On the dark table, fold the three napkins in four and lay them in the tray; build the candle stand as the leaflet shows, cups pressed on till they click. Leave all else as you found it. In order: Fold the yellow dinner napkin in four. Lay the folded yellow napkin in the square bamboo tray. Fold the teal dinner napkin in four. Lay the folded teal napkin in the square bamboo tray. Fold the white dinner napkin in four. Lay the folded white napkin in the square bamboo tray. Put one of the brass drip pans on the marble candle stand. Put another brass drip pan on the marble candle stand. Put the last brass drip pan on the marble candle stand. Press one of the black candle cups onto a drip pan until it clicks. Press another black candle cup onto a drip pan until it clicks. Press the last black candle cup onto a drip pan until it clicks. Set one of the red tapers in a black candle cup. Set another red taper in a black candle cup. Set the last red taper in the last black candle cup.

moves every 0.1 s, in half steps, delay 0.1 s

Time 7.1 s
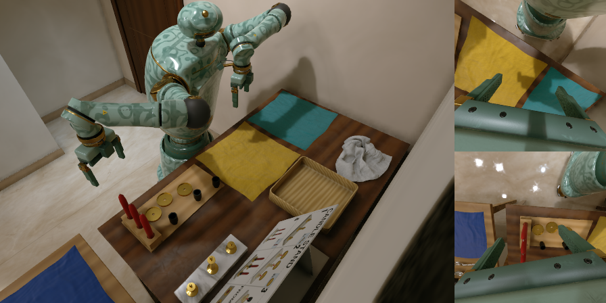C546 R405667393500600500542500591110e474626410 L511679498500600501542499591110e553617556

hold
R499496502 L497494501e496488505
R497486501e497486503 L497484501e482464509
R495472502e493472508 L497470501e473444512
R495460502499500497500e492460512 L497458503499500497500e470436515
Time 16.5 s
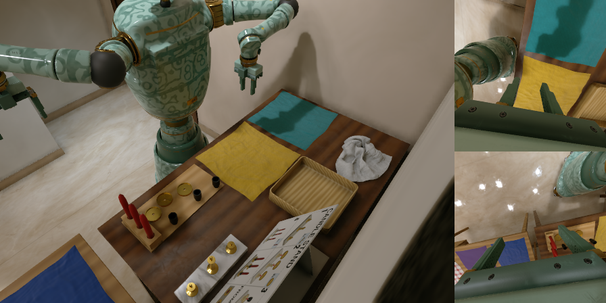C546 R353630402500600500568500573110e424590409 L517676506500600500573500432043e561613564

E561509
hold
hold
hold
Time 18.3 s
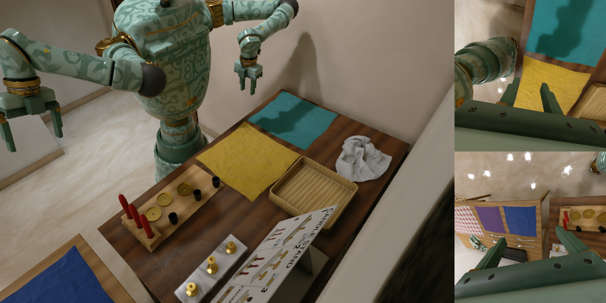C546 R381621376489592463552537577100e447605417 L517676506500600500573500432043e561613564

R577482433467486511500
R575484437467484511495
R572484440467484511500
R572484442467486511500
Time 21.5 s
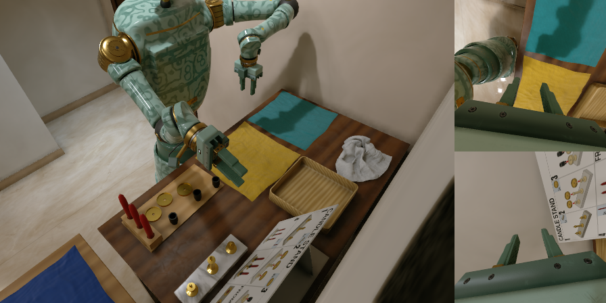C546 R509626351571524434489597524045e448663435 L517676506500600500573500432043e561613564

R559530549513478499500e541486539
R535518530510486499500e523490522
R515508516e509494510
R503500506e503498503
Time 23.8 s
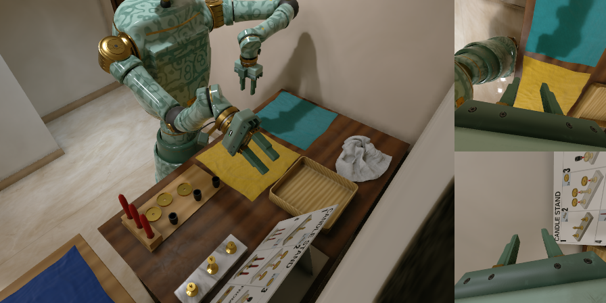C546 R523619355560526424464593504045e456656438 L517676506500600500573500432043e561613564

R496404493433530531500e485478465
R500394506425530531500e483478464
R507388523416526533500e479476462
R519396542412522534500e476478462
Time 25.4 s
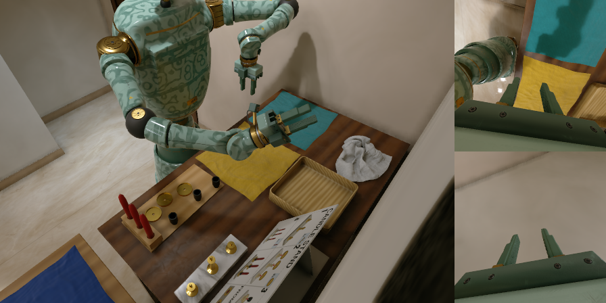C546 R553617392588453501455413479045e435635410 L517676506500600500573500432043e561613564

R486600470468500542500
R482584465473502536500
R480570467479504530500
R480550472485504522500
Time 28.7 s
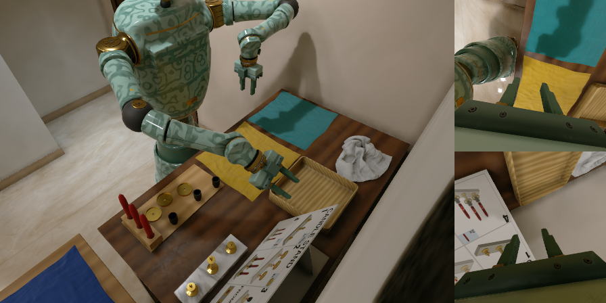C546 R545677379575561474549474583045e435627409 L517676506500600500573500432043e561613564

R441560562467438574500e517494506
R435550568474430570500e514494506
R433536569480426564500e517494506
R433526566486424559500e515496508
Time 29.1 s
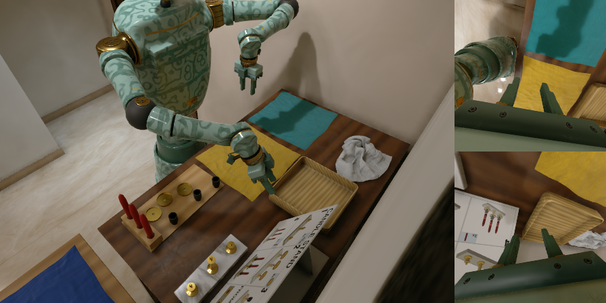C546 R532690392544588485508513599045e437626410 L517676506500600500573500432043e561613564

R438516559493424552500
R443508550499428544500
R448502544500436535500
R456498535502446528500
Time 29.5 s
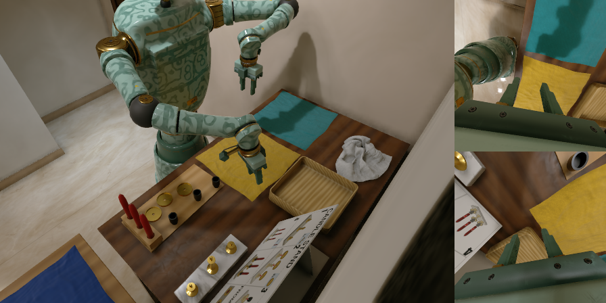C546 R519693404514599496450511586045e440626411 L517676506500600500573500432043e561613564

R468496524503458521500
R478496515502472514500
R488498508501486507500
hold
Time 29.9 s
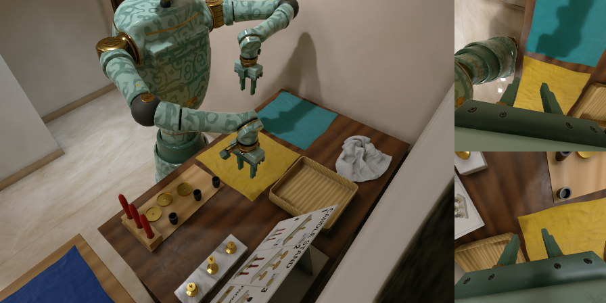C546 R513693409501600500427501569045e441625412 L517676506500600500573500432043e561613564

R499498501501500501500
hold
R500498500500500500500
R500500500 L501500499
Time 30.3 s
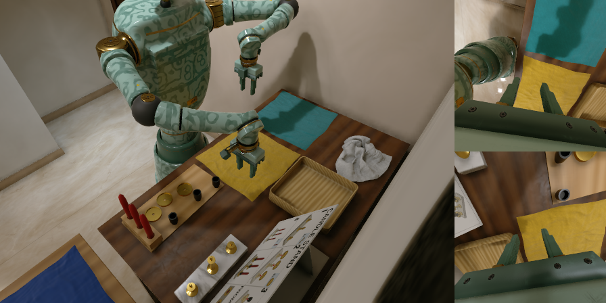C546 R513693409500600500427500568045e441625412 L517676506500600500573500432043e561613564

R500504500 L512500489
R500508500 L525500474
R500514500 L543506455
R500522500 L558512439
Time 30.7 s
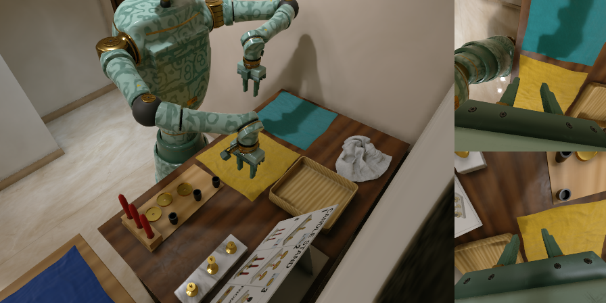C546 R513694409500600500427500568045e442626412 L521676502500600500573500432043e561613563

R500526500 L565518432
R500524500 L567524434
R499524499 L565530435
R499524499 L562534438
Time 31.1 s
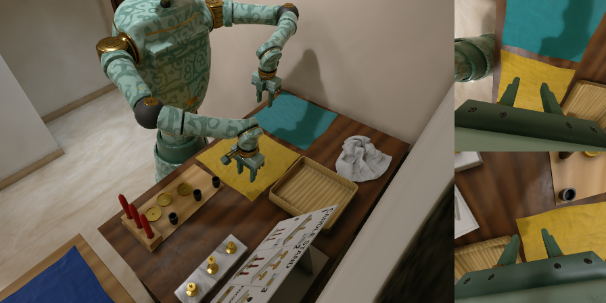C546 R513700409500600500427500568045e442629413 L535681487499600501573501432043e560617556

R500524500 L558538442
R500524500 L555542444
R500526500 L552546447499500499500
R501526499 L549550450
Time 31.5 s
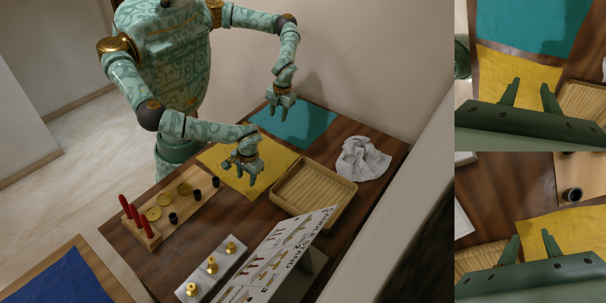C546 R513705409500600500427500568045e443632414 L548689475499600501573501432043e558624547

R501524499 L546560453
R500524500 L543568455
R500522500 L539576459
R500522500 L533576468
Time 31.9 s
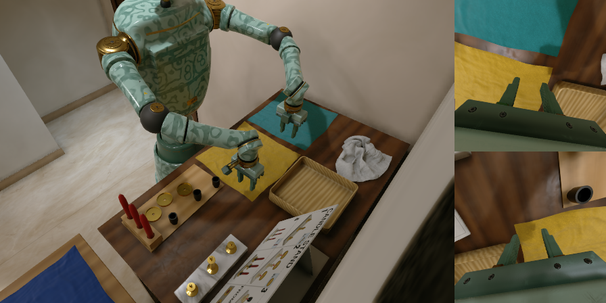C546 R513711408500600500427500568045e444635416 L558703464499600501573501432043e553633537

R500516500 L524558478
R501508501 L515536487
R499502501 L506516495
L500504497
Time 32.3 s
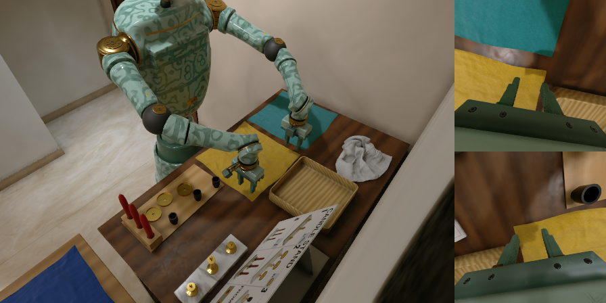C546 R514714408500600500426500568045e445638417 L562714460500600500573501432043e547640528

hold
hold
R503502503 L500502500
R506508503 L503508500
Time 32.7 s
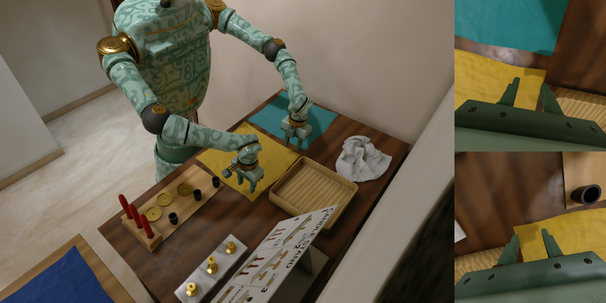C546 R513714408500600500427500568045e445638417 L563715460500600500573500432043e546641528

R510516505 L503516500
R510522505 L503522497
R508524503 L501526499
R504526502 L500528500
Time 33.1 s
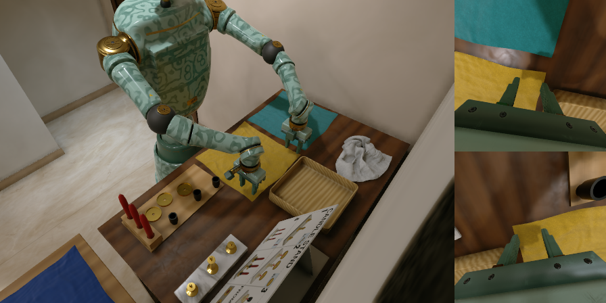C546 R516718409500600500427500568045e447640419 L563719459500600500573500432043e545643527

R500528503 L500528500
R499528501 L500526500
R500520500 L499518501
R500512500 L499510501500500500500
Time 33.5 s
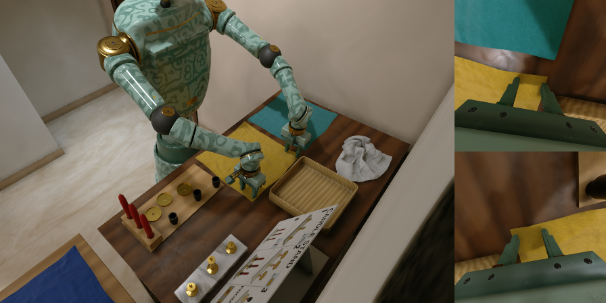C546 R516724409500600500426500568045e449644423 L564725459500600500573500432043e542646525

hold
R497506500500500500497 L500502500
hold
hold
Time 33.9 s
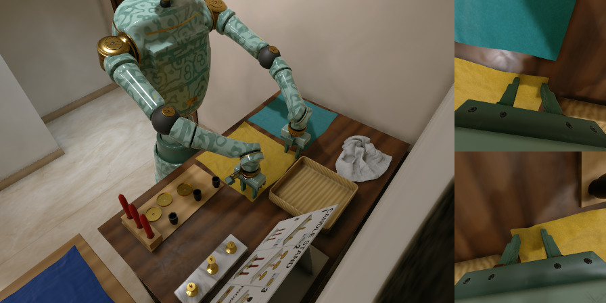C546 R516725409501600500426501568042e449644423 L563725459500600500573500432043e541647524

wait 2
L500504500
L500508500
R499504501 L500512500
R499502501 L500514500
hold
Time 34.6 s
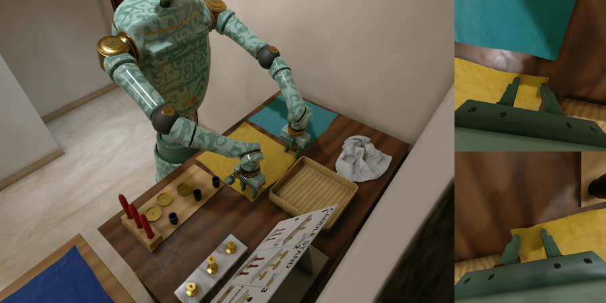C546 R516725409501600499426501568042e449644423 L563725459500600500573500432043e541647524

hold
hold
L499510501
R499504499501500501496 L499504501500500500495
hold
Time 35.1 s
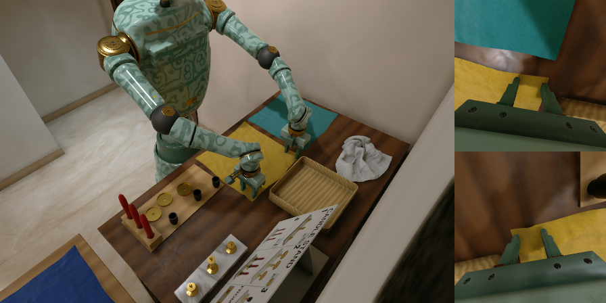C546 R516725409501600500426501568042e449644423 L563725459500600500573500432043e541647524

hold
hold
R497504500500500500495 L499504501501500501495
hold
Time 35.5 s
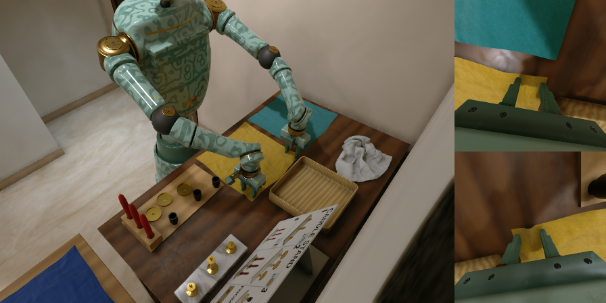C546 R516725409501600500426500568038e449644423 L563725459500600500573500432038e541647524

L501504501500500500500
R497504500500500503495 L500504503500500500495
hold
hold
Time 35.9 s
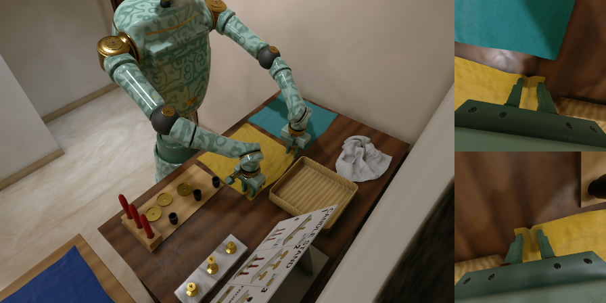C546 R516725409500600500426501568029e449644423 L563725459500600500573500432028e541647524

hold
R497504500501500501494 L499504501500500500495
hold
hold
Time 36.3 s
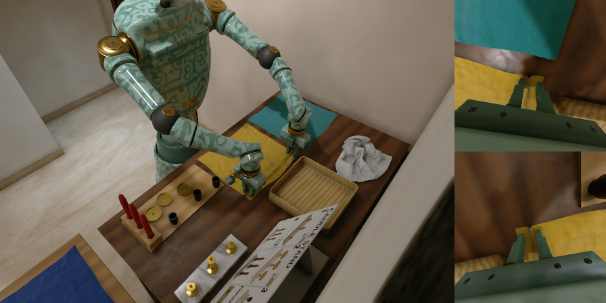C546 R516725409500600500426500568023e450644423 L563725459500600499573500432023e541647524

hold
R499504501500502500496 L499504501501500501495
hold
hold
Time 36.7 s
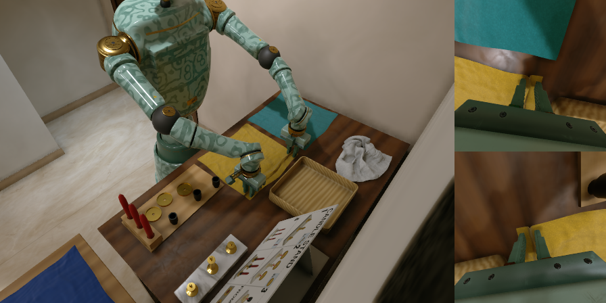C546 R516725409500600499427501568019e450644423 L563725459500600500573500432019e541647524

hold
R497502500501498501493 L501504501500500500493
hold
hold
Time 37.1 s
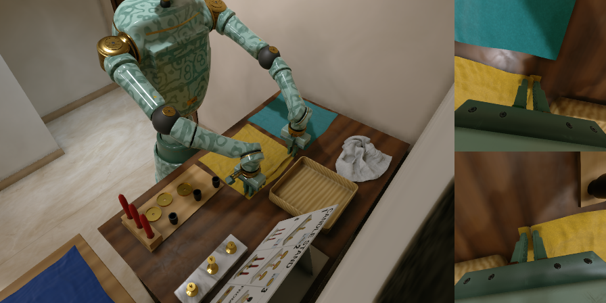C546 R516725409500600500426500568012e450644423 L563725459500600500573500432012e541647524

hold
R499504501500502500496 L500504503500500500496
hold
hold
hold
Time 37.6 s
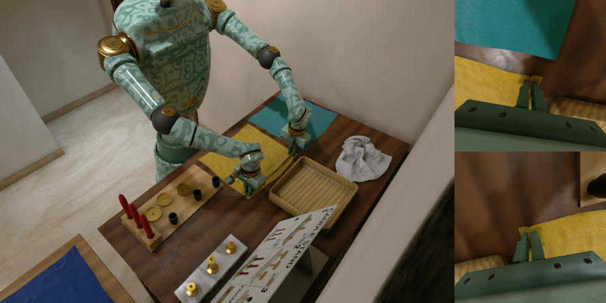C546 R516725409500600500427500568007e450644423 L563725459500600499573500432006e541647524

R497502500500500500495 L500504500501500499495
hold
R499504499
L500504503
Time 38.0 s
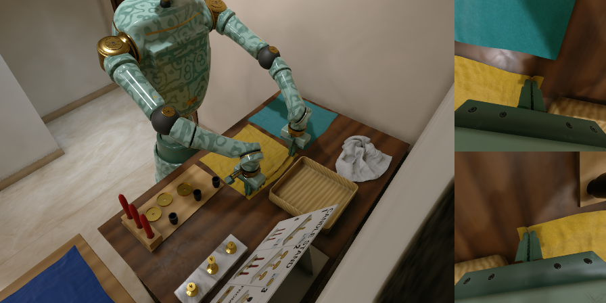C546 R516725409500600500427501568002e449644423 L563725459500600500573500432002e541647524

hold
hold
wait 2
R499492499 L500492503
R497478500 L500480503
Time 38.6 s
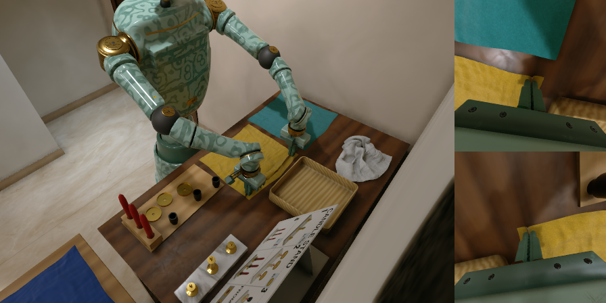C546 R516725409500600500427501568002e449644423 L563725459500600500573500432002e541647524

R497470503 L497472503
R494468505499498499500e490476480 L494468505499500499500
R491468508 L494466508
R491466511499500499500 L491466511497500497500e526476528
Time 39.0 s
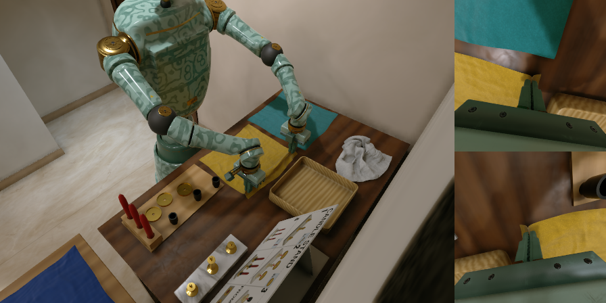C546 R515719410501600499427501568002e447641420 L563720460501600500573499432002e544644527

R488464514497500497500 L487466512497500497500
R484462518496500496500 L484464518494500497500
R479464522495500494500 L479464522495500494500
R476464524495500494500 L478464526495500494500
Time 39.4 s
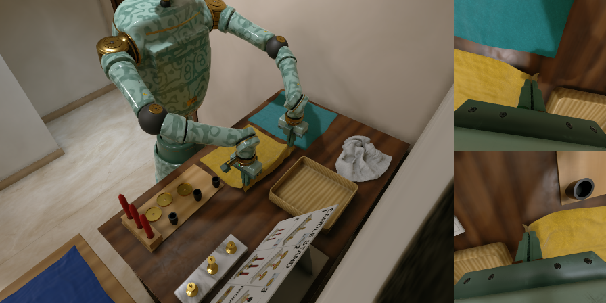C546 R513712413503600497427505568002e442635414 L560713463504600497573495432002e550640534

R475466529493500493500 L473468530493500493500
R470470533492500491500 L470470533492500491500
R466472537492500491500 L466474537492500491500
R463476539492500491500 L463478539492500491500
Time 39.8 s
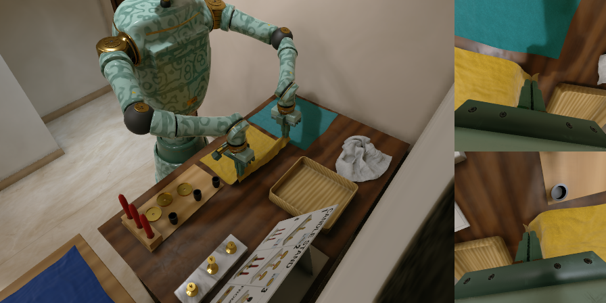C546 R507705419510599491427513567002e434630409 L555706469510599491573487433002e555635545

R461482541491500490500 L461482541491500490500
R460488542488500490500 L463488542489500488500
R460492542488500490500 L461494544489500488500
R463498542489500488500 L460500542492500488500
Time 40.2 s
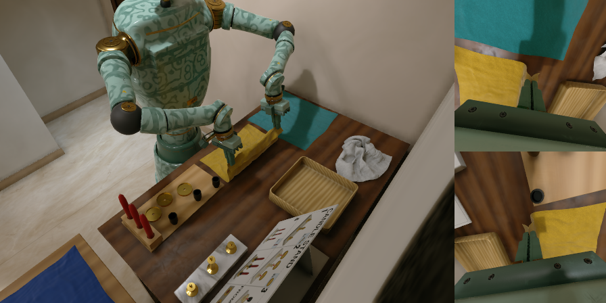C546 R499701428518597484429524566002e427627405 L546702478518597483571476434002e558634555

R463506539491500490500 L461504541492500488500
R463510539491500490500 L463510539491500490500
R466516537489500491500 L467516538491500490500
R469520534490500492500 L470520535492500488500
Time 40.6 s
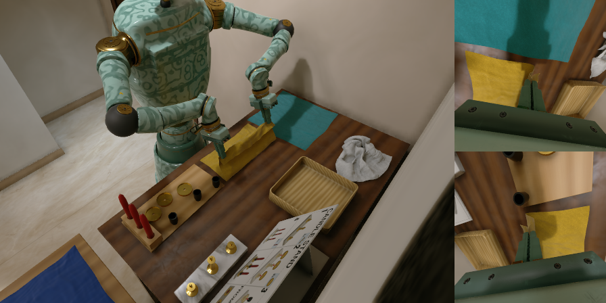C546 R491702436526594477431535564002e424629405 L538703487525594476569465437002e559636562

R472524531493500493500 L472524531492500491500
R475526529493500493500e505524506 L475528526493500493500
R478528523495500494500 L479530522496500493500
R482530519496500496500 L483530520497502494500
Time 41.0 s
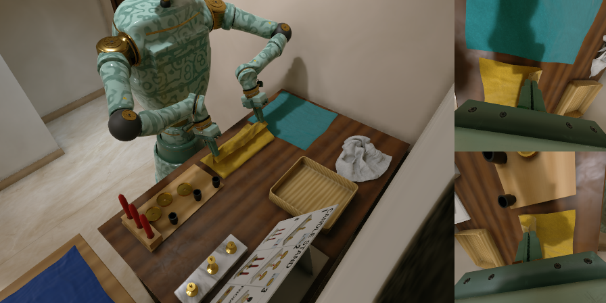C546 R485707443532590471434543561002e424634406 L532708494531590471567457439002e558641566

R487530515496500496500 L485530516496500496500
R488530511 L488530514
R491530508496500498500 L492528510497500497500
R494528505 L494528505e496512498
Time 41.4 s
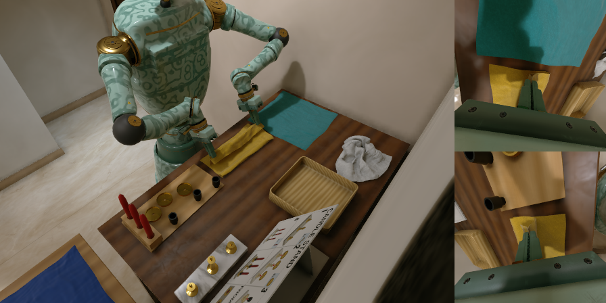C546 R481713447534588469435547560002e425640408 L529714497534588468565453440002e556646567

R496524504 L496526504
R497520503 L499520501
R499512501 L500512503
hold
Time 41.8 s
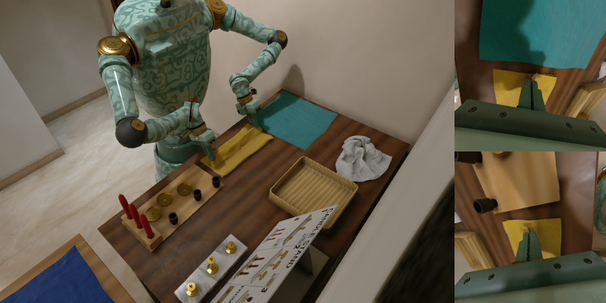C546 R481719448535588467435548559002e425644409 L528720498535588468565452440002e555649567

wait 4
R499500499
hold
hold
hold
R505492493 L506492495
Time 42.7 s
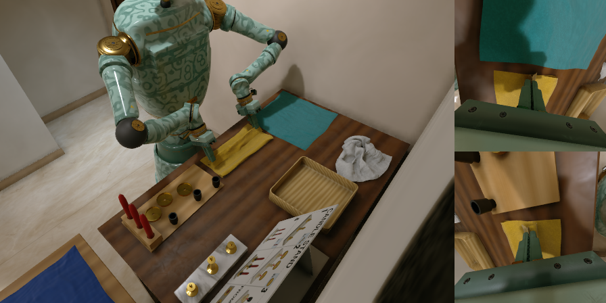C546 R481720447535588468435548559002e425644409 L528720498535588468565452440002e555649567

R512486486501500501500 L513484488501500501500
R524474476504500504500 L524474478504500504500
R534466469507500507500 L534466469507500507500
R538460465508500509500e508450488 L540460464508500509500
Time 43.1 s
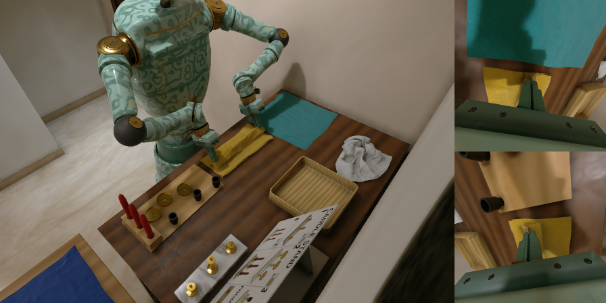C546 R484716444533589469434545560002e425641408 L532716495533589469566455439002e556646566

R541458462510500508500e508450490 L541458462508500509500
R541458462508500506500 L541458462507500507500
R540458461507500507500 L541456462507500507500
R539460462508500509500 L538460465508500509500
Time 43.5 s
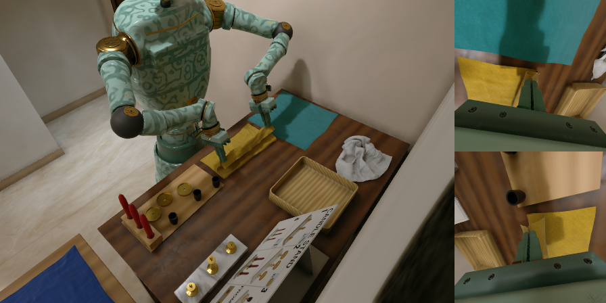C546 R493707435527593475432537563002e426631406 L541708486527593475568463437002e558638563

R538462465507500507500 L537464466508500509500
R528472474505500506500 L528472474505498506500
R516484485 L516482485503500503500
R503496497501500501500 L503496497501500501500
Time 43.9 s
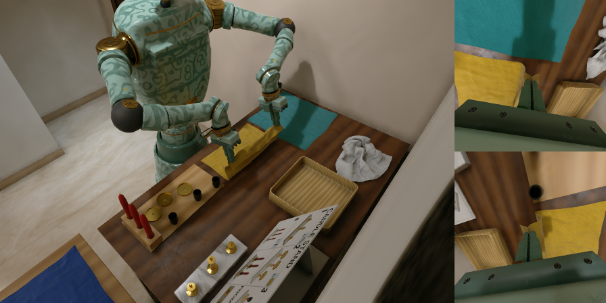C546 R501700429522595480430530565002e429625406 L548701480522595480570470435002e559632558

R491508508503500503500 L493508507501500501500
R481522518504500504500 L479522519504500504500
R473532524505500506500 L473532527505500506500
R469536528507500507500 L470536530507500507500
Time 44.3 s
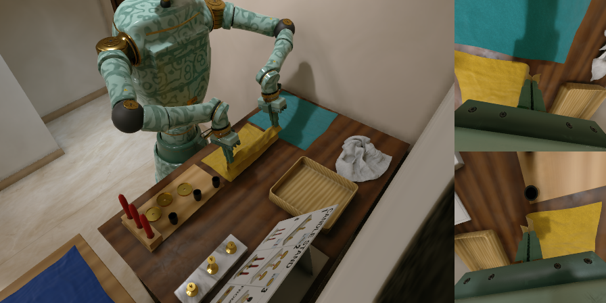C546 R498703431520596482429527565002e429626406 L545704482519596482571473435002e559633558

R466536531507500507500 L467538530507500507500
R465538530507500507500 L466538531507500507500
R466538531507500507500 L466538531507500507500
R467536530507500507500 L467538530508500506500
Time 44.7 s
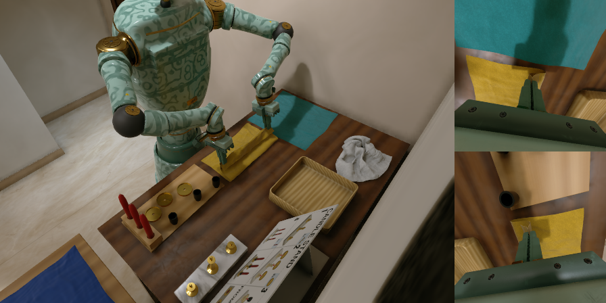C546 R491712437515598487428519566002e428630406 L538712488514598486572480433002e558637560

R466538531507500507500 L467538530508500506500
R468536530505500506500 L468536530507500507500
R470532527505500506500 L470534527505500506500
R478524520505500506500 L478526523504500504500
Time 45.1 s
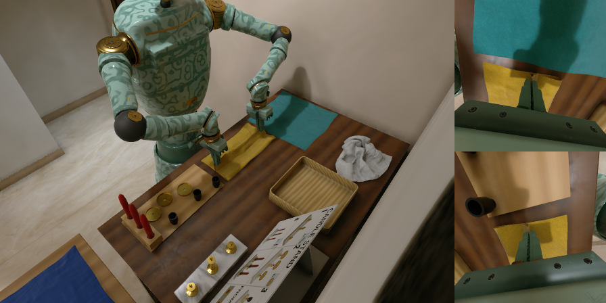C546 R484720444510599491427513567002e427636407 L531721495509599492573488433002e557641560

R485516513 L485514513503500503500
R493508507 L493506507
L499502501
hold
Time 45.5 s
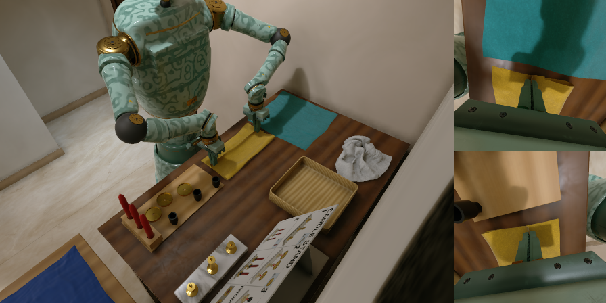C546 R482723446508599493427510567002e427638408 L529724497507599493573490432002e556644561

hold
R500500500503500503500 L495500507501500501500
R500502500 L491502511503500503500e503494500
L491502511503500503500
R499500501501500501511 L491500508501500501511
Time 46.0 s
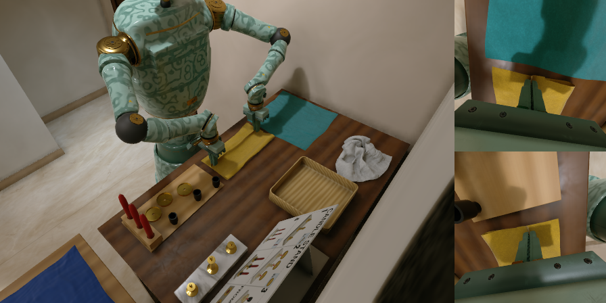C546 R482723446507600494427509567002e427638408 L528724498506600494573491432002e557643561

hold
L497500503
hold
hold
R496500501 L497498503
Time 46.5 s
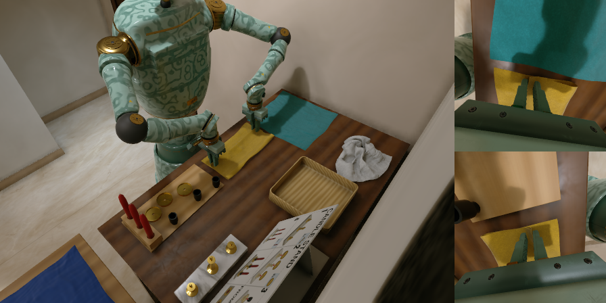C546 R482723446506600495427508568013e427638408 L527724499506600495573492432013e557643562

R494500505 L494498505
R490500509 L490500509
R487498512 L487500512
R482498516 L482500516
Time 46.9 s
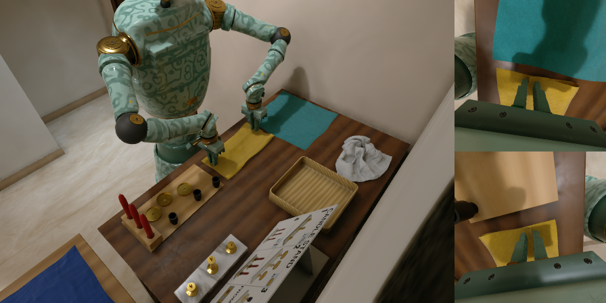C546 R481723447506600495427508567013e427639408 L526724500506600495573492432013e557643562

R479498519 L479500519
R479500519 L479498519
R479500519 L479498519
R479500519 L479500519
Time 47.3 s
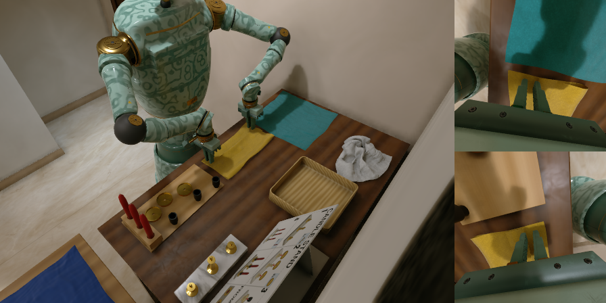C546 R477723451506600495427508568013e426639408 L522724504506600494573492432013e557644564

R479498519 L479500519
R479498519 L479500519
R479498519 L479500519
R481496518 L482496519
